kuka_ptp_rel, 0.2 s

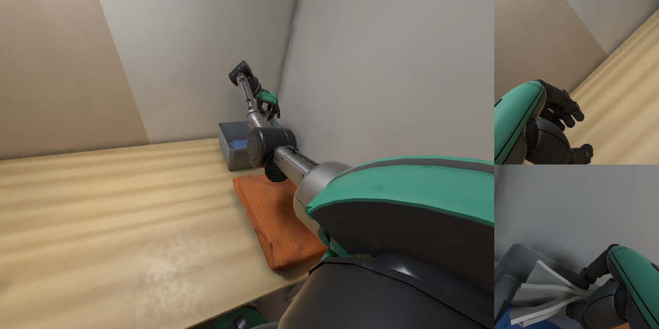R joints 75 21 15 41 -55 -100 79, 553 -615 203, 0 -21 -98, -47 -87 18, 4, tips 10 33 124, 21 50 125, 9 54 126, -13 46 121, -28 85 110. L joints 66 74 -61 104 99 -33 -21, 570 243 181, 30 -23 -92, -70 60 -38, 30, tips 15 -24 124, 21 -69 125, 4 -70 125, -12 -70 122, -28 -72 109. Torso joints 245. Base. Head -43 35. Camera 119 -60 506, 52 -56 -65, -68 -73 8

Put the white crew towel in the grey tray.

R: PTP_REL {A1 -0.15, A2 -0.38, A3 -0.06, A4 -0.15, A5 -0.03, A6 -0.04, A7 0.51}
R: GRIP(0.0)
L: GRIP(30.7)
